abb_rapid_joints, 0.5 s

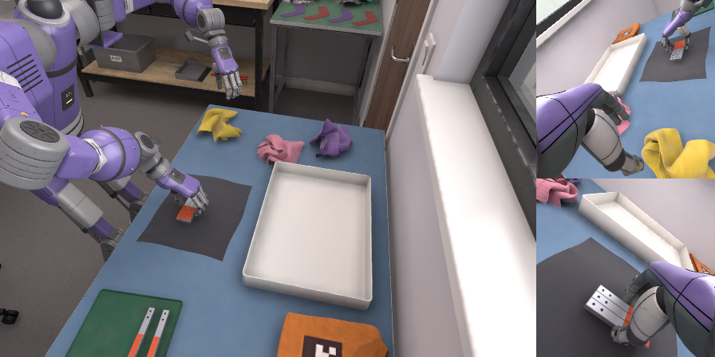R joints -66 139 49 123 19 -64 111, 444 -128 27, 2 0 -100, 100 4 2, 37, tips 16 21 124, 21 73 125, 4 73 125, -12 72 122. L joints 110 87 -94 124 91 -45 -10, 420 268 172, 0 0 -100, -71 70 0, 60, tips 15 -9 125, 21 -84 125, 4 -84 125, -12 -85 122. Torso joints 431. Base. Camera 790 -712 762, -15 71 -69, 97 24 3
T_ROB_R: MoveAbsJ [-65.6,139.2,49.0,123.1,19.3,-63.9,111.1], vmax, fine, tool0;
T_ROB_R: g_MoveTo 37.0;
T_ROB_R: Set_thumb [15.7,21.3,124.3];
T_ROB_R: Set_index [21.0,73.5,125.4];
T_ROB_R: Set_middle [3.8,73.2,124.5];
T_ROB_R: Set_ring [-12.1,71.7,121.9];
T_ROB_L: MoveAbsJ [110.5,86.6,-94.0,123.6,90.7,-45.5,-10.3], vmax, fine, tool0;
T_ROB_L: g_MoveTo 60.1;
T_ROB_L: Set_thumb [15.3,-9.2,124.7];
T_ROB_L: Set_index [21.0,-84.2,125.5];
T_ROB_L: Set_middle [4.2,-84.2,125.2];
T_ROB_L: Set_ring [-12.2,-85.2,121.5];
Set_torso [431.2];
Set_base [0.0,0.0,0.0];

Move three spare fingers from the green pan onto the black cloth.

T_ROB_R: MoveAbsJ [-66.5,139.6,48.9,122.2,18.5,-63.6,111.6], vmax, fine, tool0;
T_ROB_R: g_MoveTo 22.2;
T_ROB_R: Set_thumb [15.9,38.2,120.3];
T_ROB_R: Set_index [21.1,64.0,124.2];
T_ROB_R: Set_middle [4.3,69.3,122.9];
T_ROB_R: Set_ring [-11.9,68.3,121.2];
T_ROB_L: Set_thumb [15.4,-8.8,124.8];
T_ROB_L: Set_middle [4.2,-84.0,125.2];
T_ROB_L: Set_ring [-12.2,-85.0,121.5];
Set_base [0.0,-0.2,0.0];
